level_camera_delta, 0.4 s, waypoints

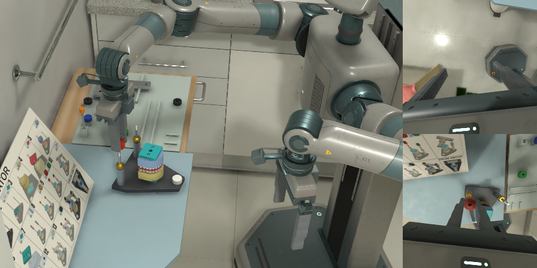R -189 1149 1294, 1 100 1, 35 -1 94, 29. L 224 1066 953, 0 100 0, -19 0 98, 128. Base. Camera 1319, 2 65 76, 100 -3 0

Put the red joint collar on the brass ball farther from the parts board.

R498505499499500500472 L500499501500500500500 B500500500
